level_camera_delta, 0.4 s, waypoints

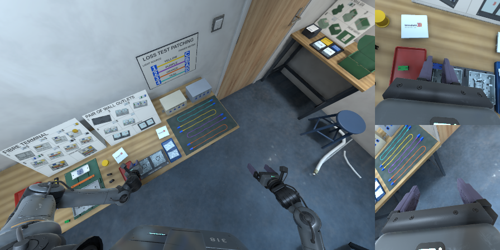R 401 774 44, -8 77 64, 99 14 -5, 94. L -363 930 76, -33 76 56, 86 1 50, 26. Base. Camera 994, 0 93 36, 100 0 0

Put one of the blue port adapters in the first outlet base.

R500500500 L580496514494577498489 B500500500
